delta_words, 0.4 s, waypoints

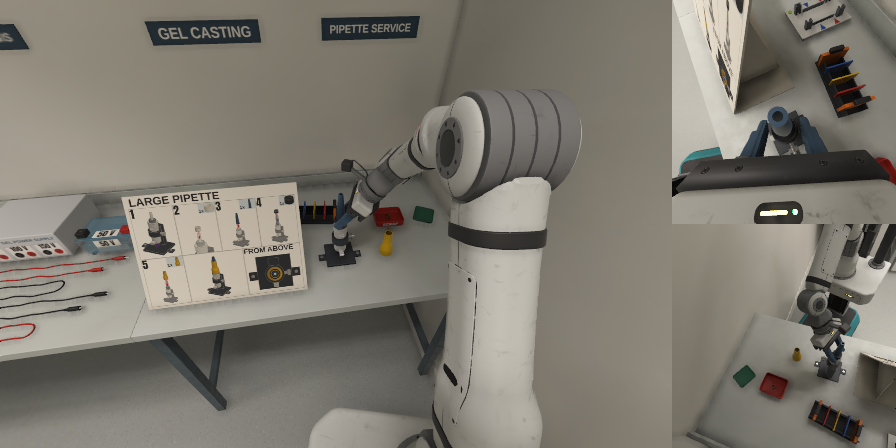R 13 512 584, -56 82 13, 21 -1 98, 45. Camera 670, 0 67 74, 100 0 0

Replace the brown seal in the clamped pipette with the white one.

R left 1 ccw 46 tipright 1
